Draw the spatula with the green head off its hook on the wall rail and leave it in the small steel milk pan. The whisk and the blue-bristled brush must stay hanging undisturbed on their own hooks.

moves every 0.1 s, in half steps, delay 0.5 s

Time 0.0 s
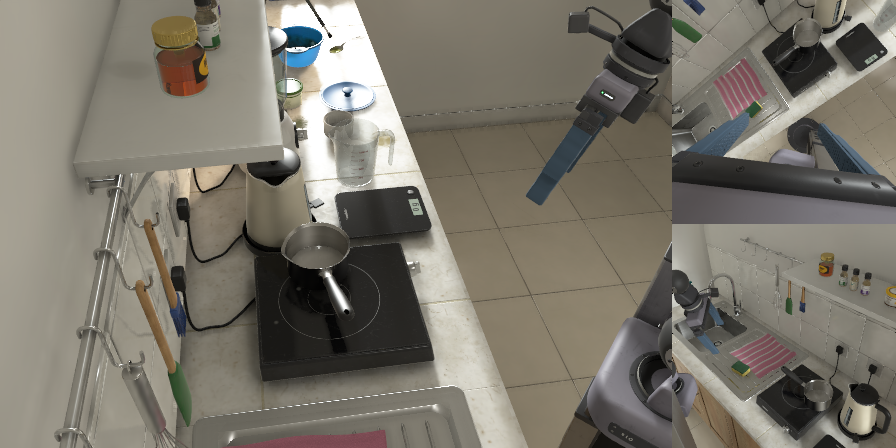C542 R575636423467594495555523580128e637607373

hold
R500494500
R500480500e500482500
R500464500e500464500
R500454500e500456500
R500452500e497456503
R500456500e499458502
R500470500e503460497
R500486500e504476495
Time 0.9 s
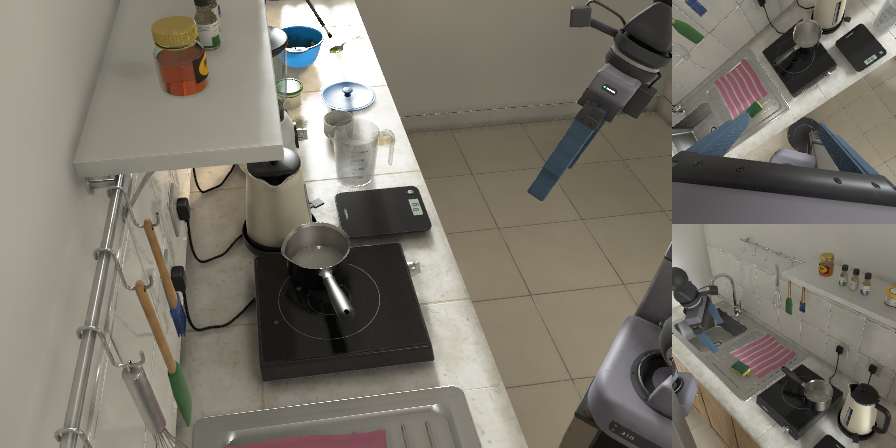C542 R575633423467594495555523580128e637606373

hold
hold
hold
hold
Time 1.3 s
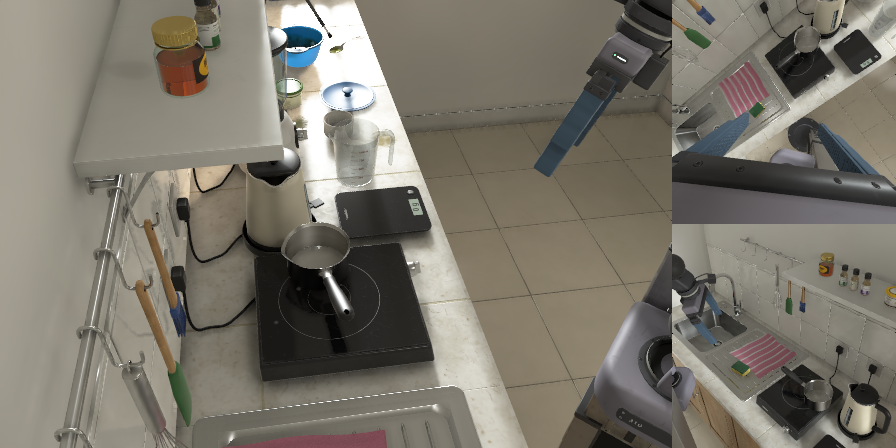C542 R575624423467594495555523580128e637596374

R492500498502492499494
R484502489504482499488
R470508479506466500500
R458512472510450501493
R447516465515440500500
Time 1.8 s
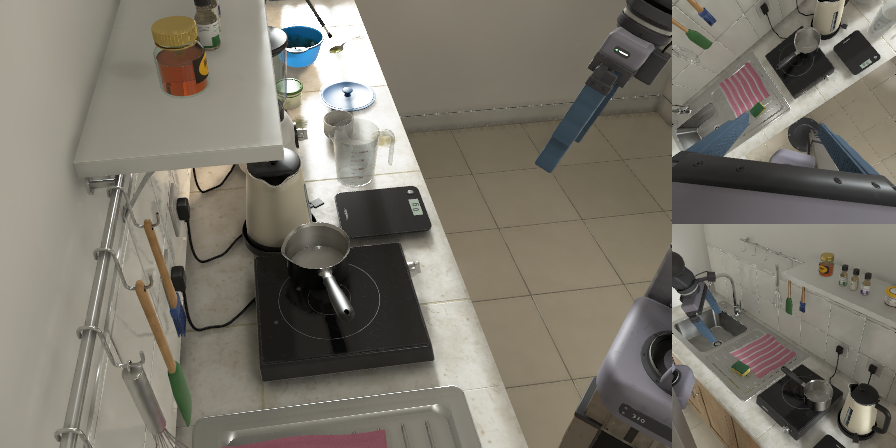C542 R575623423466594495555523580128e637593373

R445520460516436502494
R444522456517436505500
R444524456519436507494
R442526453518436509500
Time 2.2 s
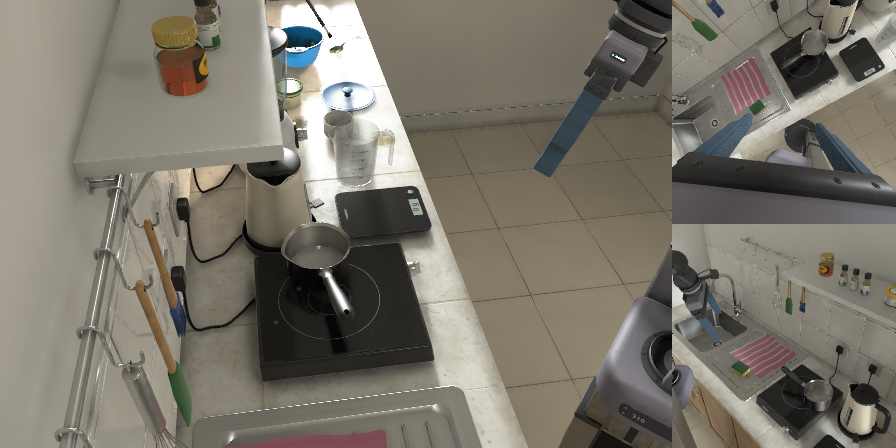C542 R572623420468594494543521588116e637593375

R442528455520436512494
R442530455522436512500
R444530454521438514494
R444532454522440516500
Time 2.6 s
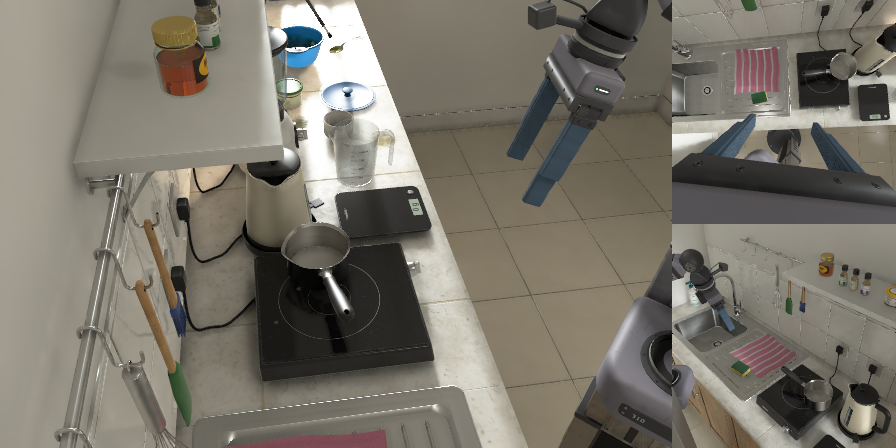C542 R561628413471595491499509600103e636593379

R442534455524440519494
R439534457525442521500
R439532458527442524494
R438532460528444526500
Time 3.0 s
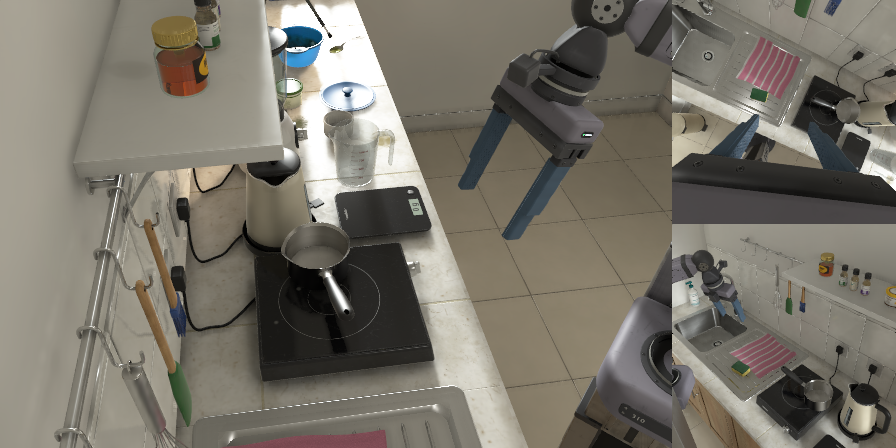C542 R548634403469595491452492588091e636592382

R436530462530446527497
R433528465533448530500
R432526467535450532500
R432522469534454534500
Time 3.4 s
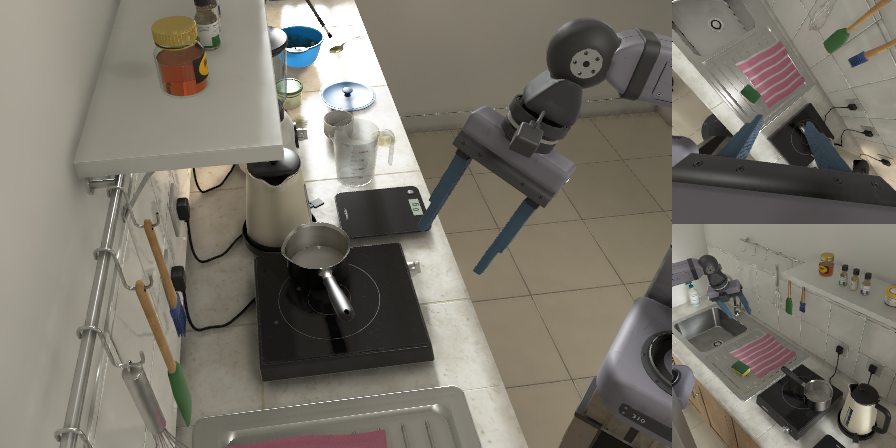C542 R536641393461592493422471555079e635592383

R431516471536456535500
R429512472538458535500
R426508474539460538500
R426504476541464540500
